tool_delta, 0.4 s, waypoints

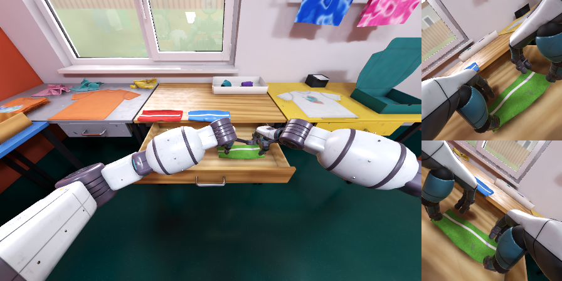R 243 505 511, -3 99 15, -16 -15 98, 47, tips 21 24 153, 30 91 155, 6 92 155. L 87 506 519, 2 99 14, -17 14 -98, 46, tips 21 -25 153, 30 -91 155, 6 -91 155. Base. Head 0 42. Camera 1220, 0 67 74, 100 0 0

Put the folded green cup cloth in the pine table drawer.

R500501499501500500498t500502500i500498500m500498500 L499500499499500500498t501498500i500501500m500502500 B500500500
